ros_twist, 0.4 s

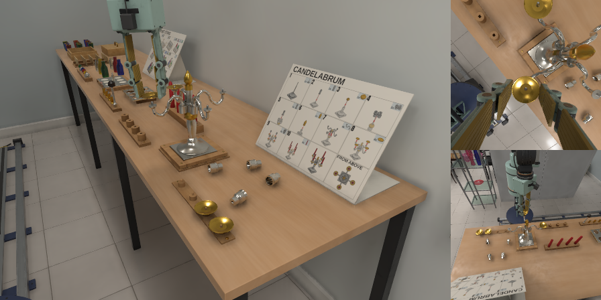R 679 -13 244, 4 0 -100, 71 -70 3, 55. Base. Camera 412 -921 507, 44 78 -45, 87 -50 -2

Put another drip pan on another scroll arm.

twist: {linear: {x: 0.001, y: 0.000, z: -0.015}, angular: {x: -0.03, y: -0.01, z: 0.00}}
gripper: {position: 0.045}
cmd_vel: {linear: {x: 0.000, y: 0.000}, angular: {z: 0.000}}
